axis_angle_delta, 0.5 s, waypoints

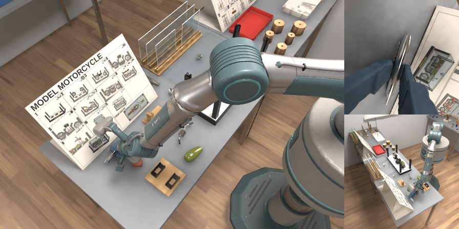R 660 425 783, 63 5 -78, 77 8 63, 17. Base. Camera 192 644 1706, 36 -42 -83, -78 -62 -2

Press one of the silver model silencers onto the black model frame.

position: 0.2 0.0 -0.5; rotation: 0.73 -0.66 -0.15 0.6; gripper: 0.0
